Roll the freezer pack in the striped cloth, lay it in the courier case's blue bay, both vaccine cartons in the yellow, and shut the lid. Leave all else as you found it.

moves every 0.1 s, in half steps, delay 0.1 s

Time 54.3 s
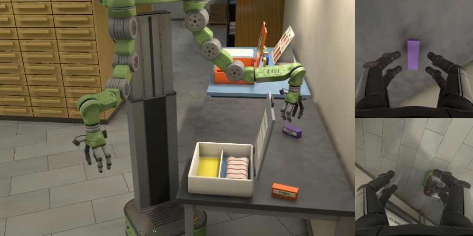C523 R415702591505600493438509578080t518452646i518548646m482548646r482452646e427648671 L648712721500600500581500558055t518536646i518465647m482464647r482536647e572650737

L498502500
hold
hold
L503528492t500498500i500502500m500502500r500498500
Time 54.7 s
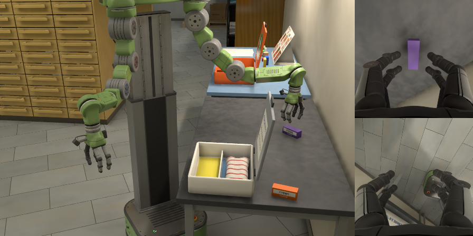C523 R415702591505600493438509578080t518452646i518548646m482548646r482452646e427648671 L648712720500600500581500558055t518536646i518465647m482464647r482536647e572650737

L508558485i500504500m500504500r500496500
L507572489t500494499i500509498m500510498r500491498
L502566496t500496500i500504500m500504500r500496500
L498546500t500492500i500507500m500507500r500493500
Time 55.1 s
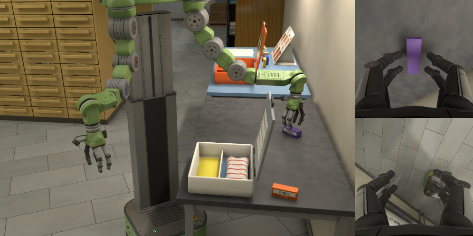C523 R415702591505600493438509578080t518452646i518548646m482548646r482452646e427648671 L649724718499600501581500558045t518532646i518470646m482471646r482530646e576648735

L498522502t500489501i500510501m500510501r500490501
Lt500489500i500511500m500510500r500489500
Lt500497499i500505499m500505499r500495499
Lt500495497i500509496m500510496r500492497
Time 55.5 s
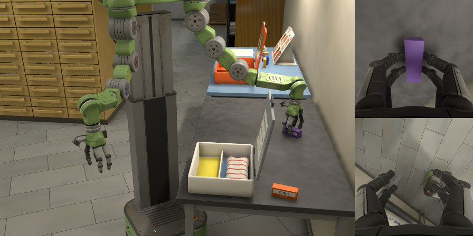C523 R415702591505600493438509578080t518452646i518548646m482548646r482452646e427648671 L649728718500600500581500558031t518523647i518476647m482476647r482524647e576648735

L498500500i500510496r500491496
Li500509497r500491497
Li500508498
L498490502m500508498
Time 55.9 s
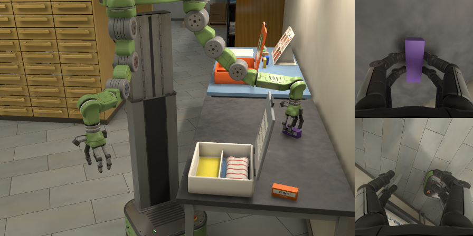C523 R415702591505600493438509578080t518452646i518548646m482548646r482452646e427648671 L649729718500600500581500558030t518524646i518477646m482478646r482524646e576648735

L498456502
L498418502
L492400499
L480400495500502500500
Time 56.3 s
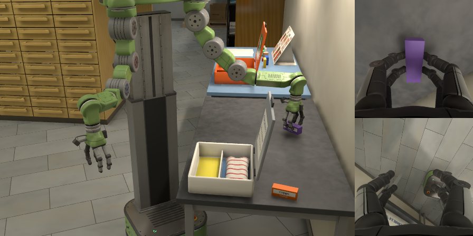C523 R415702591505600493438509578080t518452646i518548646m482548646r482452646e427648671 L649718718500600500581500558030t518524646i518477646m482477646r482524646e573649736

L454416484500506502500
L429436473500512502500
L408462466500516502500
L396482462500518502500
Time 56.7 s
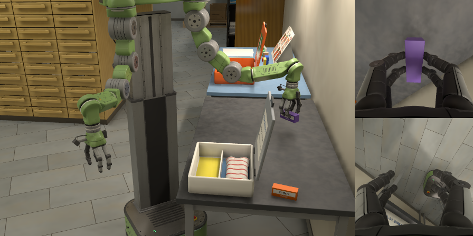C523 R415702591505600493438509578080t518452646i518548646m482548646r482452646e427648671 L639702714501600500585499553030t518524646i518477646m482477646r482524646e563653735

L390494462500518502500
L390498460500518502500
L392500460500518502500
L392502460502518502500
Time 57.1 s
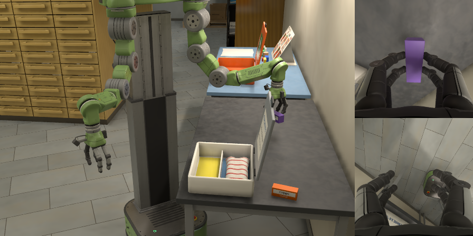C523 R414702591505600493438509578080t518452646i518548646m482548646r482452646e427648671 L616701706501600500591499542030t518524646i518477646m482477646r482524646e546659737

L392500462502518502500
L392500460500518502500
L395500456498518502500
L397500452499518504500
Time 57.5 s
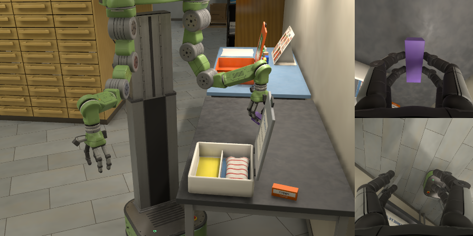C523 R414702591505600493438509578080t518452646i518548646m482548646r482452646e427648671 L594701697501600500595499530030t518524646i518477646m482477646r482524646e532661740

L400500447499518504500
L403502439500518502500
L410502434500518502500
L415500428498518502500
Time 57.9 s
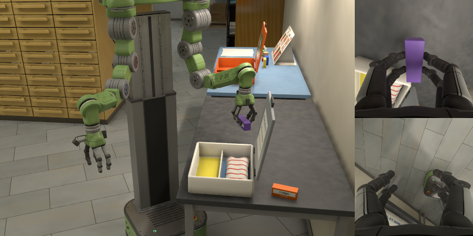C523 R414702591505600493438509578080t518452646i518548646m482548646r482452646e427648671 L574701685501600501598499518030t518524646i518477646m482477646r482524646e527661742

L417500425498520502500
L420500419500520502500
L425498414500518502500
L429498412498518502500
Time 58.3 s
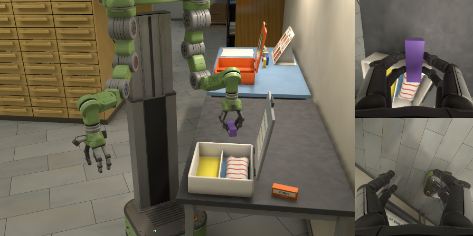C523 R414702591505600493438509578080t518452646i518548646m482548646r482452646e427648671 L557701669501600501600499504030t518524646i518477646m482477646r482524646e528661734

L431500412498518502500
L433498411498518502500
L436498415498516502500
L443498424498514502500
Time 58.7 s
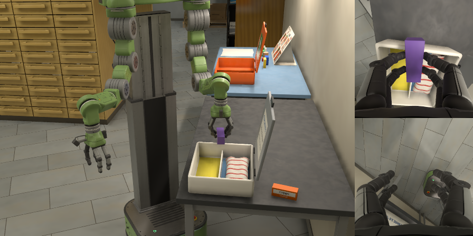C523 R414702591505600493438509578080t518452646i518548646m482548646r482452646e427648671 L542701650501600501600499492030t518524646i518477646m482477646r482524646e527659721

L460498450498510502500
L479496475
L495498493498502502500
hold
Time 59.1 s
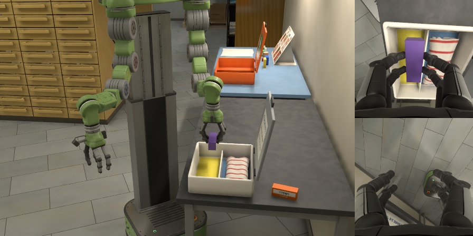C523 R414702591505600493438509578080t518452646i518548646m482548646r482452646e427648671 L535701640500600500599500486030t518524646i518477646m482477646r482524646e526658715

L502498502
hold
hold
hold
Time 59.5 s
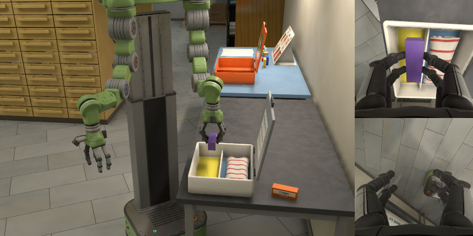C523 R414702591505600493438509578080t518452646i518548646m482548646r482452646e427648671 L535701640500600500599500486030t518524646i518477646m482477646r482524646e526658715

hold
L503498504
hold
hold
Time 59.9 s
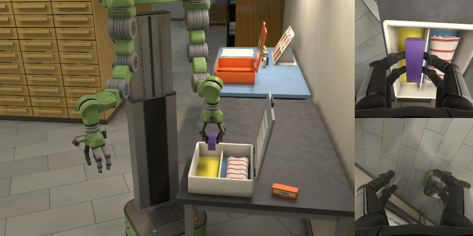C523 R414702591505600493438509578080t518452646i518548646m482548646r482452646e427648671 L535701640500600500599500486030t518524646i518477646m482477646r482524646e527658715

hold
L492534497500502500500
L487568494500504500500
L488578496
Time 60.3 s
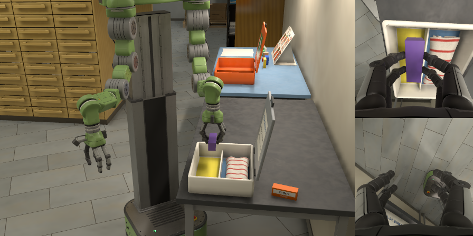C523 R414702591505600493438509578080t518452646i518548646m482548646r482452646e427648671 L534706640500600500599500485030t518524646i518477646m482477646r482524646e526659715

L496572499
L500568502
L500562502
L501546504
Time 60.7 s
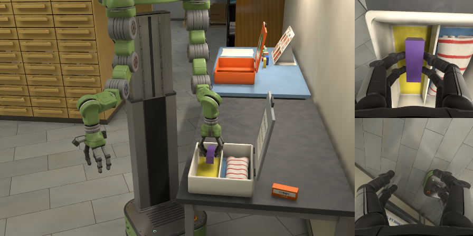C523 R414702591505600493438509578080t518452646i518548646m482548646r482452646e427648671 L533721639500600501599500484030t518524646i518477646m482477646r482524646e526661716

L501526504t500496499i500506498m500506498r500493498
L502512502t500499500i500502500m500502500r500498500
Lt500501500i500499500m500499500r500501500
Lt500501500i500499500m500499500r500502500
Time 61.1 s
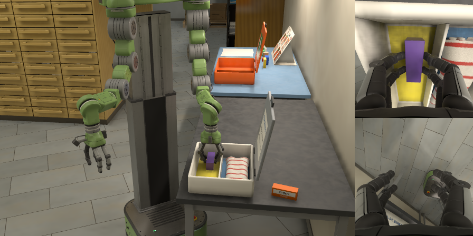C523 R414702591505600493438509578080t518452646i518548646m482548646r482452646e427648671 L533726639500600500599500484032t518524646i518476646m482476647r482524646e526661716

Lt500502500i500498500m500499500r500503500
Lt500502500m500498500r500503500
hold
L502494502r500504501
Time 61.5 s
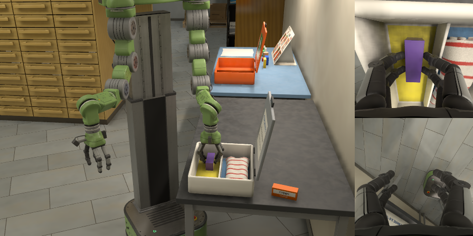C523 R414702591505600493438509578080t518452646i518548646m482548646r482452646e427648671 L533726639500600500599500484036t518527646i518474646m482474647r482524646e526661716

L502456502r500505501
L502414502t500501500i500498500m500499500r500507501
L508392499500500498500t500502500i500496500m500497500r500504500
L515392496501500496500t500503500r500502500
